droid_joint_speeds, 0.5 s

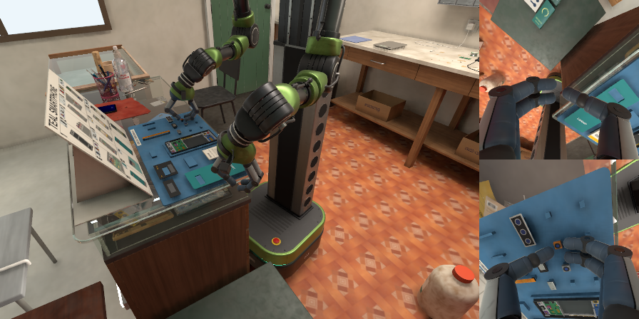R joints -19 -24 116 -38 -60 -125, 388 -193 14, 13 -7 -99, -88 44 -15, 12, tips 0 -15 129, 12 14 131, -12 14 131. L joints 17 10 92 40 -95 103, 534 285 57, 0 0 -100, 41 -91 0, 8, tips 0 13 129, 12 -12 131, -12 -11 131. Torso joints 787. Base. Camera 862 657 501, -54 -60 -59, -73 69 -3

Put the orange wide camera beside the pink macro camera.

[-0.01, 0.01, 0.00, 0.00, -0.01, 0.00, 1.00, 0.000, 0.014, -0.001, 0.000, -0.015, 0.000, 0.000, -0.016, 0.000, 0.00, 0.00, 0.00, 0.00, 0.00, 0.00, 0.94, 0.000, 0.000, 0.000, 0.000, 0.000, 0.000, 0.000, 0.000, 0.000, 0.000, 0.000, 0.000, 0.000]
